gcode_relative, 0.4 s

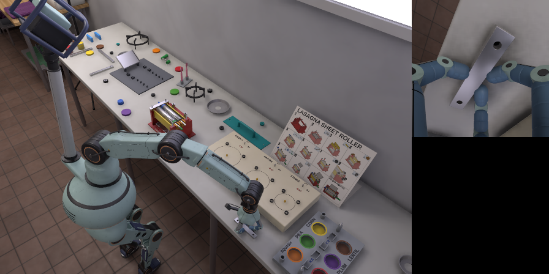R 237 -629 -1, -1 0 -100, 100 -10 -1, 22, tips 0 -23 132, 13 9 132, -15 10 131. Base. Camera -414 -1021 1250, 52 51 -69, 70 -71 0

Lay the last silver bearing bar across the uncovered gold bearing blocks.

G91 G1 X5.1 Y16.5 Z78.5 A0.0 B0.0 C-7.0 S6.6
M100 (index) -0.2 -1.7 0.3
